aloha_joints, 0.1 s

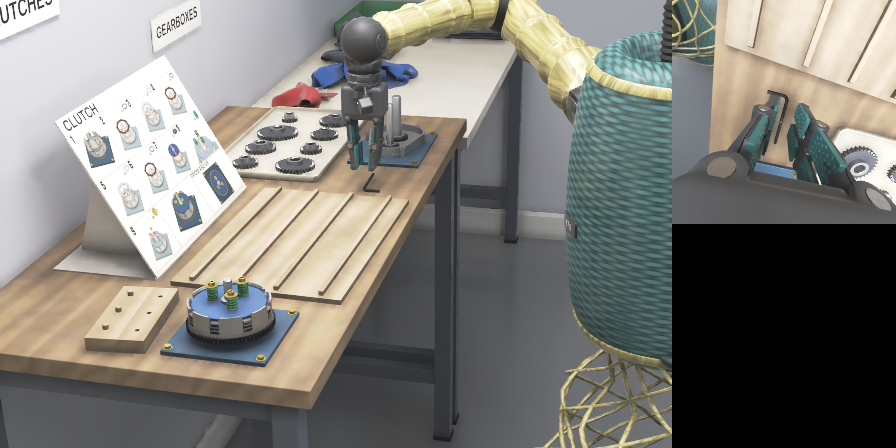R joints 156 80 36 133 104 91 -20, 490 -394 63, 1 1 -100, 93 -37 1, 22. Torso joints 485. Base. Camera 714 1639 793, -7 -92 -39, -100 9 -3
[2.719, 1.400, 0.620, 2.323, 1.816, 1.587, -0.347, 0.20, 0.485, 0.000, 0.000, 0.000]

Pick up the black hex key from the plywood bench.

[2.651, 1.486, 0.708, 2.325, 1.771, 1.675, -0.425, 0.20, 0.486, 0.000, 0.000, 0.000]
